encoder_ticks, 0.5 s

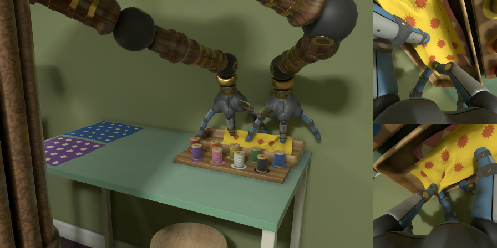R joints 47 70 -104 71 63 -55 19, 850 -367 842, 33 0 -94, 91 28 32, 0, tips 0 -5 181, 121 0 174, 0 14 181, -122 0 174. L joints -54 64 83 42 -71 -57 28, 832 -178 842, 33 0 -94, -91 -27 -31, 1, tips 0 0 176, 122 0 174, 0 -20 176, -121 0 174. Torso joints 439. Base. Camera -404 -599 1232, 86 43 -27, 45 -89 0
2583,2847,868,2860,2767,1424,2259,0,0,-5,181,121,0,174,0,14,181,-122,0,174,1432,2782,2991,2530,1238,1401,2364,1,0,0,176,122,0,174,0,-20,176,-121,0,174,439,0,0,2048

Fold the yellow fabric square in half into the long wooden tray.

2581,2847,869,2858,2768,1424,2257,0,0,-8,180,137,0,164,0,10,178,-139,0,164,1438,2783,2988,2522,1236,1401,2367,0,0,3,177,127,0,171,0,-17,176,-127,0,171,439,0,0,2048
